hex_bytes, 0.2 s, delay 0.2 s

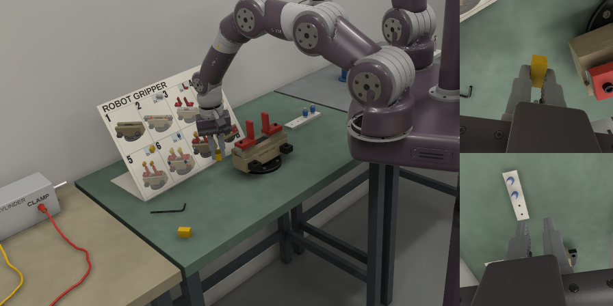R 243 490 1570, 0 100 1, 64 1 -77, 19. L -113 672 1252, 1 100 0, 99 -1 12, 16. Base. Camera 764, -6 47 88, 99 12 0

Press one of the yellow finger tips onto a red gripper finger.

800800800800800800CCB85F9555F38057FC69CFF0800800800
